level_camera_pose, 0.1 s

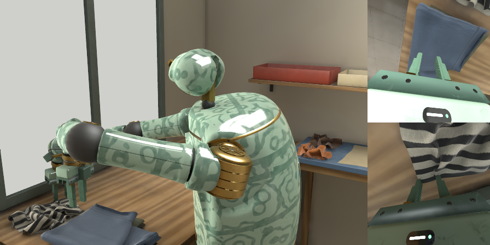R -489 661 1430, -9 99 9, -74 -1 -67, 36. L -322 518 1084, 0 100 0, 45 0 89, 33. Base. Camera 685, 0 25 97, 100 1 0
R378665607491599509426499433036 L419629521500600500545500589033 B500500500

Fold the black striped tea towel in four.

R378668607491599509426499433036
